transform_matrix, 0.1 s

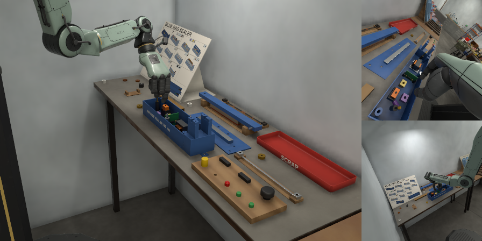R 487 9 115, 1 3 -100, -9 -100 -3, 18, tips 19 30 149, 20 82 150, 8 52 89, -14 48 80. Base. Camera -225 -1154 671, 51 74 -43, 83 -56 2
matrix: 0.996 -0.089 0.006 0.487 -0.089 -0.996 0.026 0.009 0.004 -0.026 -1.000 0.115; gripper: 0.018; thumb: 0.019 0.030 0.149; index: 0.020 0.082 0.150; middle: 0.008 0.052 0.089; ring: -0.014 0.048 0.080
base: 0.000 0.000 0.000

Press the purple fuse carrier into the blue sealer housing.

matrix: 0.991 -0.136 0.009 0.482 -0.136 -0.990 0.034 0.008 0.004 -0.035 -0.999 0.112; gripper: 0.034; thumb: 0.020 0.018 0.149; index: 0.019 0.094 0.150; ring: -0.014 0.049 0.079
